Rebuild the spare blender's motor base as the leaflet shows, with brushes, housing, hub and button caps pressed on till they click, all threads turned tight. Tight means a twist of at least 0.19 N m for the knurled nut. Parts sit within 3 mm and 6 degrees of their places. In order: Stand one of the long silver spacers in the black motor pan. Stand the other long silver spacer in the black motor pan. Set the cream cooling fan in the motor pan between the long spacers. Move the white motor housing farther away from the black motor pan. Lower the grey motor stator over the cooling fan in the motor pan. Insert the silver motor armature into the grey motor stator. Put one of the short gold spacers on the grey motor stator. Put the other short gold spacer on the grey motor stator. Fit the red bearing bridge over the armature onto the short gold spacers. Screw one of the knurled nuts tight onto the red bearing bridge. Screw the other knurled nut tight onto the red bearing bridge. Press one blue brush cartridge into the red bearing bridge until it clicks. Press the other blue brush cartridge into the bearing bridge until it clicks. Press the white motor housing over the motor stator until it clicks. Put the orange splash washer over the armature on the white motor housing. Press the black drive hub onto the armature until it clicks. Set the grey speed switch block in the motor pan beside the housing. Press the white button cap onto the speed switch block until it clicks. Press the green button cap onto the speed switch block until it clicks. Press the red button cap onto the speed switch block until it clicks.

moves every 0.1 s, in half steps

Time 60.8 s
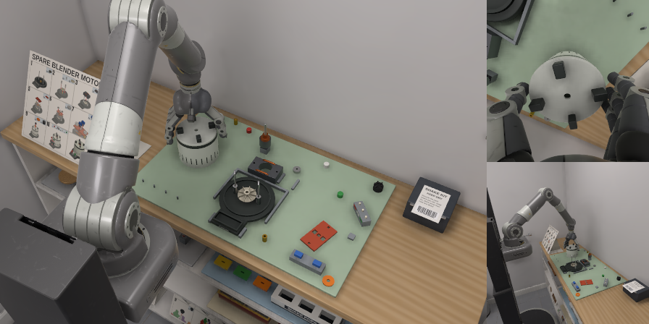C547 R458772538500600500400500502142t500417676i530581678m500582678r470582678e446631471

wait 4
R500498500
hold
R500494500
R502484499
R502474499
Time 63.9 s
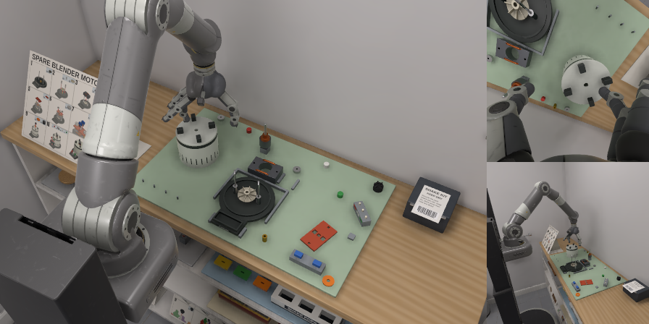C547 R472752532500600498402500518121t500425676i530625657m500569678r470624657e450620461

R616508451494526502500t500507500m500496500e545508494
R614528452494526502500t500501500m500497500
R611546453496524501500t500504501i500496503m500485500r500496503
R597564458496522501500t500502500i500500499m500499500r500501500
R581578466496520501500t500504499i500501499
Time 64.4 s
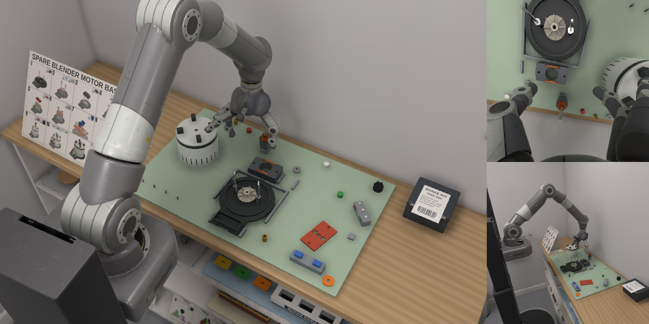C547 R500759520497600494408500538106t500430677i530622659m500559678r470622658e465627461

R558580477497516499500t500503499
R531570486499512498500
R512550493500506500500
R504534499500502500500
R502520499
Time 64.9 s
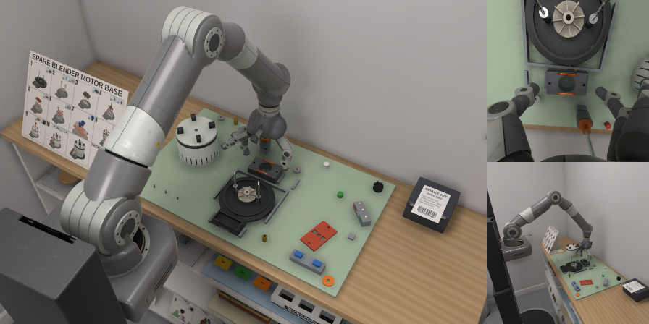C547 R511778516495600492413500549108t500433676i530625657m500564678r470625657e473638466

hold
hold
hold
R500500500500502500500
hold
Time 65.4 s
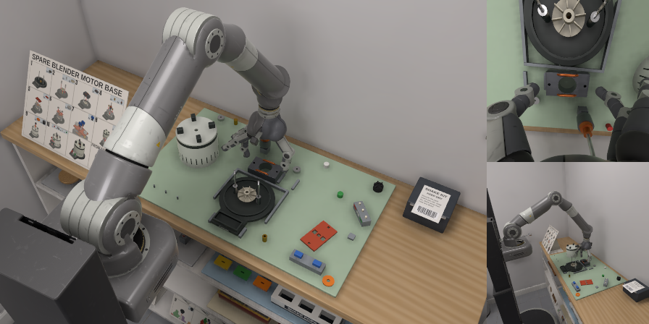C547 R511779515495600492413500549108t500434676i530625657m500564678r470625657e473639466

hold
hold
R500502500
R500506500
R500514500
R500520500
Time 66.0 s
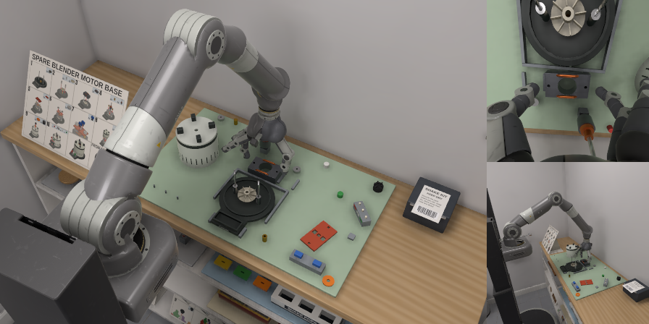C547 R511781515495600492413500550108t500434676i530625657m500564678r470625657e473640467

R500526500
R500530500
R501528502
R500520500502500499500
hold
